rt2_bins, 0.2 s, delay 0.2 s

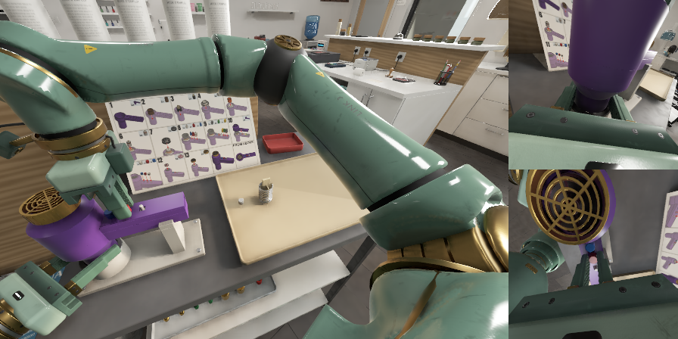R 500 -25 158, -1 0 -100, 93 -36 -1, 15. L 532 43 66, 40 -91 -8, -92 -40 0, 53. Base. Head -42 39. Camera 191 -57 410, 58 -52 -62, -67 -75 0

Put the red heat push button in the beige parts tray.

0 128 127 137 128 128 128 237 128 128 128 128 128 128 153 128 128 128 128 128
